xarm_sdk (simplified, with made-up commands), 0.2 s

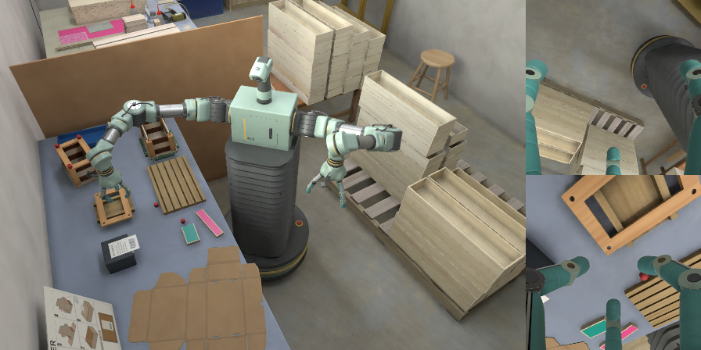R 496 -530 168, -7 1 -100, -91 41 7, 59, tips 0 -37 146, 33 19 147, -33 19 147. L 381 353 320, 0 0 -100, 24 -97 0, 142, tips 0 82 147, 71 -41 147, -71 -41 147. Base. Camera 1429 361 1444, -68 -18 -72, -25 97 0
right.set_servo_cartesian([495.9, -530.0, 168.0, 176.1, -0.8, -114.3])
right.set_gripper_position(354)
right.move_thumb(0.0, -37.4, 146.2)
right.move_index(32.7, 18.9, 146.6)
right.move_middle(-32.7, 19.0, 146.7)
left.set_servo_cartesian([381.1, 352.7, 320.1, 179.9, 0.1, 14.1])
left.set_gripper_position(850)
left.move_thumb(0.0, 82.0, 146.6)
left.move_index(71.1, -41.0, 146.5)
left.move_middle(-71.1, -41.0, 146.5)
base.move(0.0, 0.0, 0.0)

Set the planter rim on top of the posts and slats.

right.set_servo_cartesian([496.4, -535.7, 162.5, 176.1, -0.8, -115.8])
right.set_gripper_position(356)
right.move_thumb(0.0, -38.0, 146.2)
right.move_index(32.6, 18.7, 146.5)
right.move_middle(-32.8, 19.3, 146.5)
left.set_servo_cartesian([382.0, 353.4, 319.4, 180.0, 0.2, 14.1])
base.move(0.1, 0.1, 0.0)
